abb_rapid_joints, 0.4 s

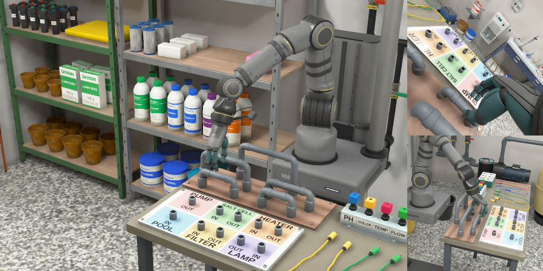R joints -15 4 -43 118 24 38 -44, 426 -140 964, -18 0 -98, 98 0 -18, 30, tips 13 18 104, 18 61 105, 3 61 105. Torso joints 514. Base. Camera 1722 659 1752, -76 -50 -42, -55 84 0
MoveAbsJ [-14.9,3.7,-43.3,117.6,24.1,37.9,-44.0], vmax, fine, tool0;
g_MoveTo 30.1;
Set_thumb [12.8,18.0,104.2];
Set_index [17.7,60.6,105.2];
Set_middle [3.5,61.0,105.2];
Set_torso [513.6];
Set_base [0.0,0.0,0.0];

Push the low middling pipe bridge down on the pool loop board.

MoveAbsJ [-14.0,6.3,-42.6,118.5,28.2,35.5,-47.0], vmax, fine, tool0;
g_MoveTo 28.9;
Set_thumb [12.9,20.4,104.2];
Set_index [17.7,59.2,105.3];
Set_middle [3.5,60.6,105.3];
